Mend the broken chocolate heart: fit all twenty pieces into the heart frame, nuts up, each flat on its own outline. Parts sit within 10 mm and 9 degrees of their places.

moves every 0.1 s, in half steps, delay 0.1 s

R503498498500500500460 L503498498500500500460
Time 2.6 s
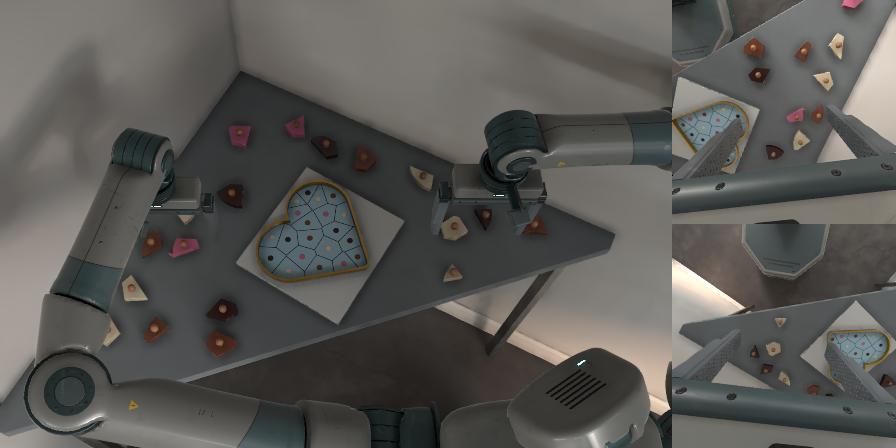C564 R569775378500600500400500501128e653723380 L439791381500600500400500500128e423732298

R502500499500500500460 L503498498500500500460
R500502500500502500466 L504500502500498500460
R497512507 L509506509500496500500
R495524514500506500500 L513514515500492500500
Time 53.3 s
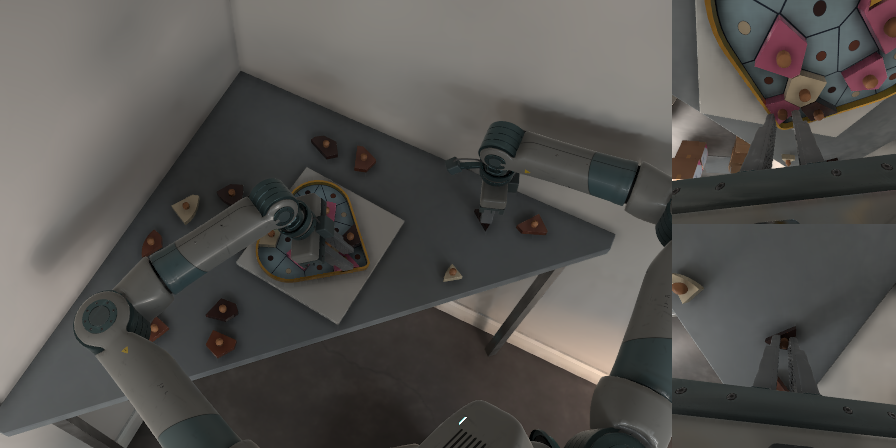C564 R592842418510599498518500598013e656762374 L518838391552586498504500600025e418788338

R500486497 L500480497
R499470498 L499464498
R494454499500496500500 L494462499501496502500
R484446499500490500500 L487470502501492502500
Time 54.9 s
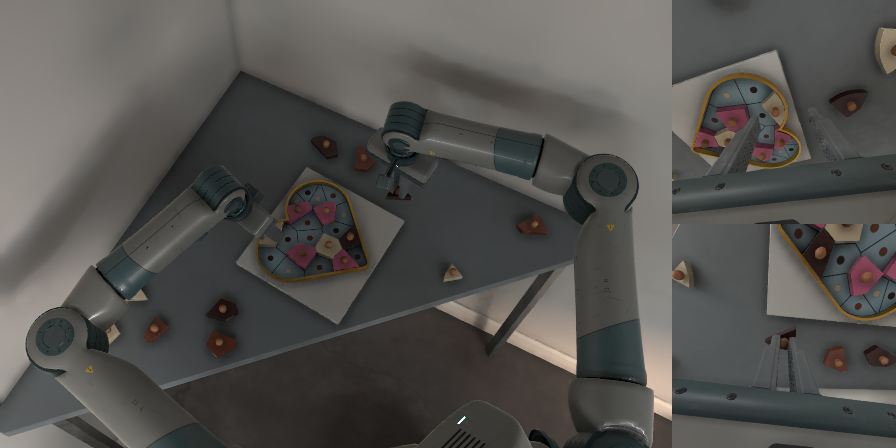C564 R541828426506599509415501552013e618757385 L472832408519595524421501562074e405776327

R364496519501404502500 L376496543484426509500e512484516
R364498519501406502500 L378498543483426507500e516486523
R366500520503408500500 L383500543483428507500
R374502517503412500500 L389502541484432504500
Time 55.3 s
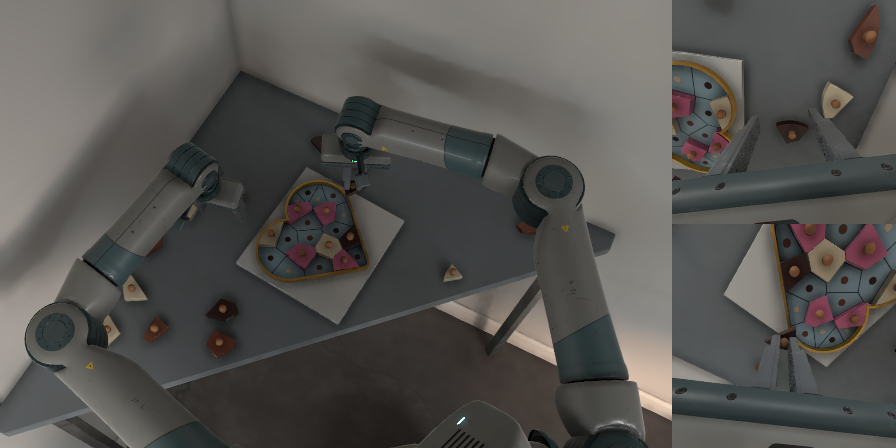C564 R517828430500600510400500499013e597759385 L451832416506598519403501522074e406772328

R393506513503424500500 L406506533487442502500
R414506510501438502500 L423508526490452503500
R443504507501458502500 L450506516494468502500
R466502505501474502500 L470502509497480502500
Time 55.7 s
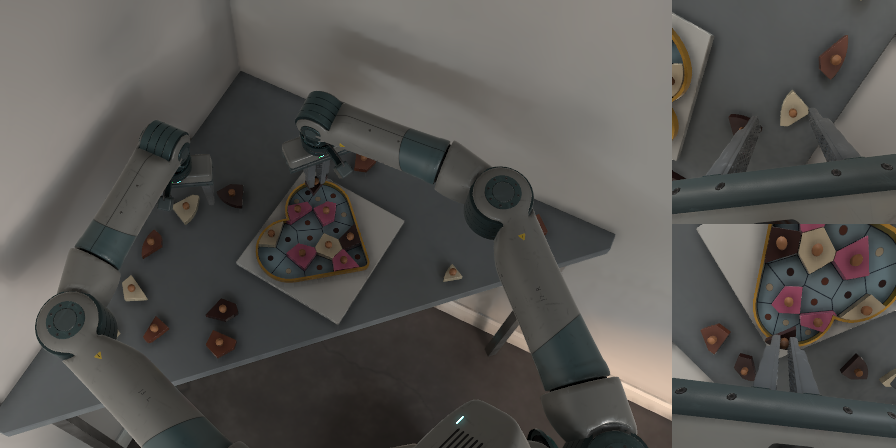C564 R499829432496600509410500457013e577762382 L435833422499599512401501489074e410771332

R486500501 L488500504
hold
R500498497501498502500
L502498499500500500500
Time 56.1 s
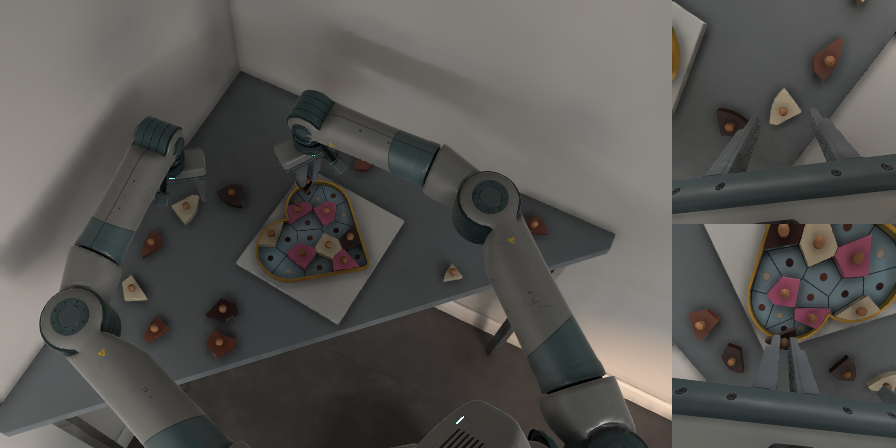C564 R496830433495599509413500450013e572763380 L432834423498599511401500483074e411771333

hold
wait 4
R506498498 L504496499
hold
hold
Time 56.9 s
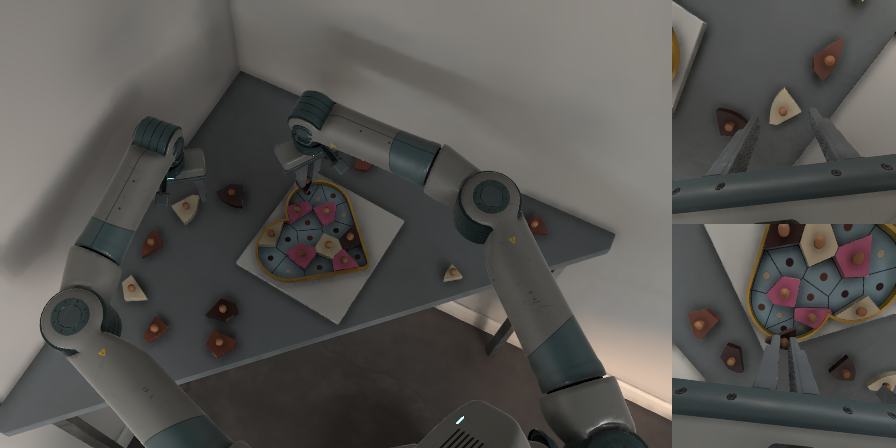C564 R496830433494599509413500450013e572763380 L432834423498599511401500483074e411772334

hold
hold
R504512495 L502510499500500500460
R505524494 L503524500500500500460
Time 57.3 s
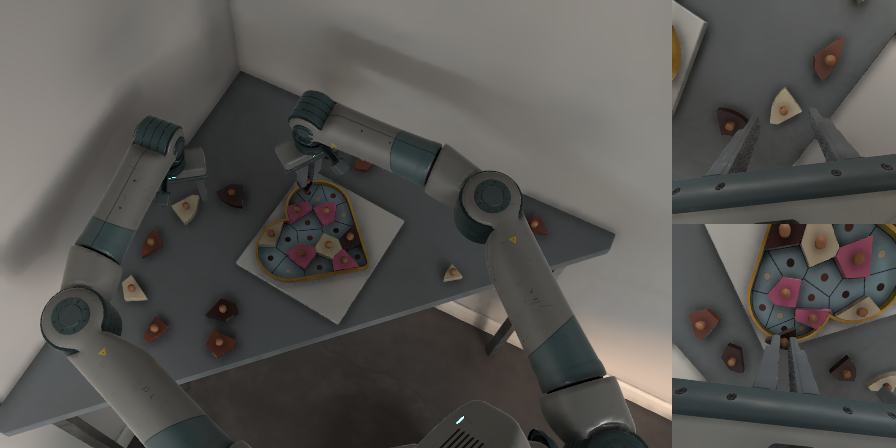C564 R496830433494599509413500450013e573763380 L432834423498599511401500483073e411772334

R506534495 L503536500500500500465
R505534496 L503538500
R502528499 L502530499
R502522499500500500500 L500520497
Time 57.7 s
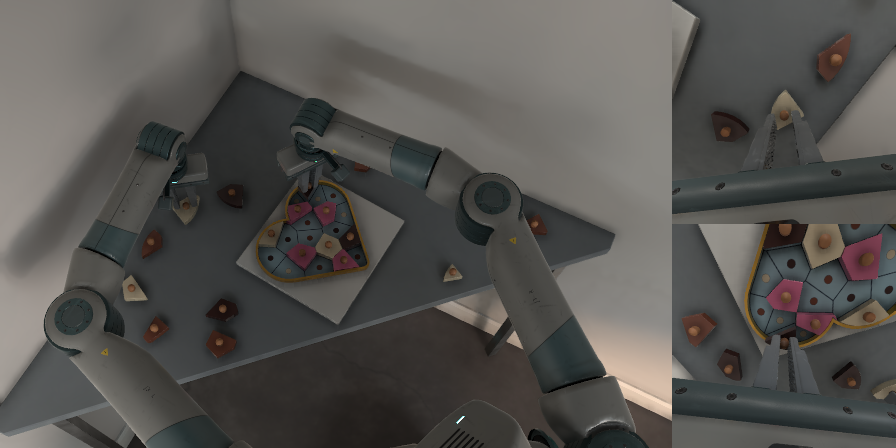C564 R497836432495599509413500450013e573766381 L432840424499599510401500483024e411774334

R500514500
R502510499 L500502497500500500486
hold
R503502498500500500512 L503498498500500500496
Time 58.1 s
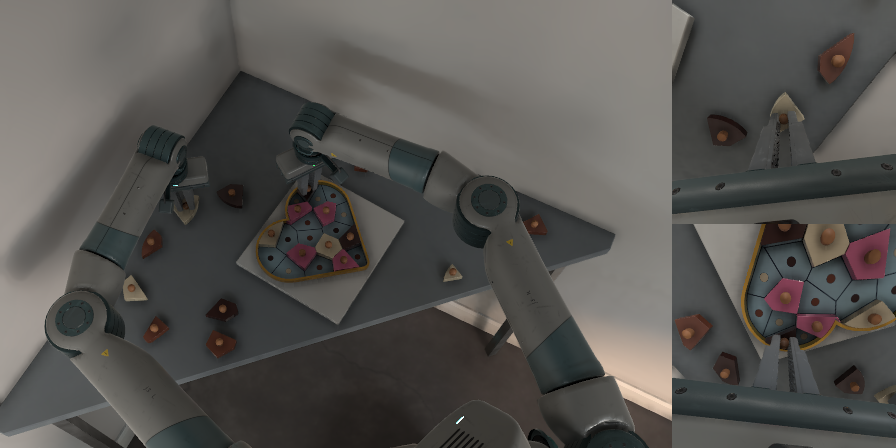C564 R496838433495599509413500450013e573768381 L432842424499599510401500483013e411776334

hold
hold
hold
R503494498 L502496499
R503478498 L502484499e506486508
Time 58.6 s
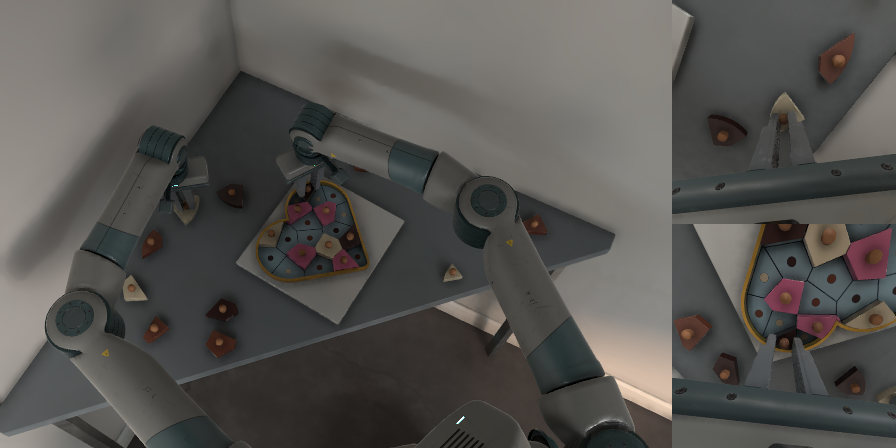C564 R497839433495599509413500450025e573768381 L432842424499599510401500483013e411776334

R503462498 L503468498e506480508
R503458500 L508452494501504502500
R505464504503500500500 L516444488500510500500
R508476514504500502500 L534448478500522500500
